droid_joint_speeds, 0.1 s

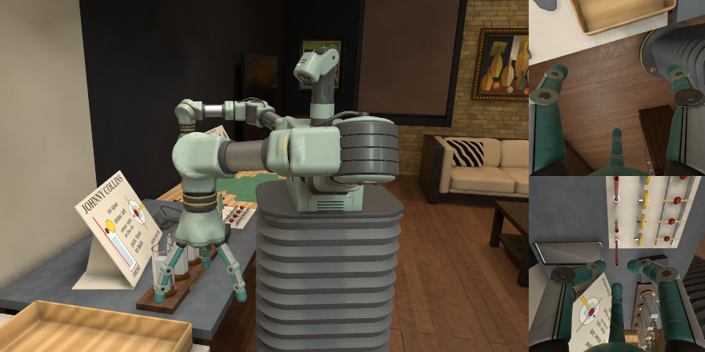R joints 116 71 -117 76 -116 109 14, 459 -563 241, -1 0 -100, -70 72 1, 37, tips 0 -26 147, 23 13 147, -23 14 147. L joints 1 110 0 124 -102 96 -87, 320 438 272, 0 0 -100, 0 -100 0, 142, tips 0 82 147, 71 -41 147, -71 -41 147. Torso joints 440. Base. Camera 251 1141 670, -6 -96 -26, -100 6 1

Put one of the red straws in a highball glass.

[-0.19, 0.03, 0.04, 0.04, 0.07, -0.21, 0.12, 0.81, 0.000, 0.000, 0.000, 0.000, 0.000, 0.000, 0.014, -0.003, 0.000, 0.00, 0.00, 0.00, 0.00, 0.00, 0.00, 0.00, 0.00, 0.000, 0.000, 0.000, 0.000, 0.000, 0.000, 0.000, 0.000, 0.000, 0.000, 0.000, 0.000, 0.00]
